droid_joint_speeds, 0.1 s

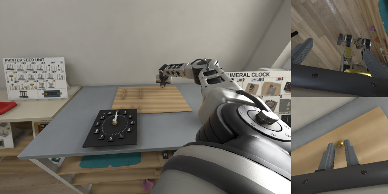R joints 97 71 -120 53 77 -47 -126, 476 -722 44, 29 -51 -81, -87 -50 0, 22. L joints 135 59 -100 104 120 -112 49, 360 279 317, 0 0 -100, 0 -100 0, 110. Torso joints 376. Base. Head -49 34. Camera 98 -66 427, 54 -62 -56, -75 -66 0

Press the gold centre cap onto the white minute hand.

[-0.25, -0.16, 0.06, -0.34, 0.25, 0.16, -0.19, 0.80, 0.01, 0.01, 0.00, 0.01, 0.00, 0.00, 0.00, 0.00, 0.000, 0.000, 0.000, 0.00, 0.00, 0.00]
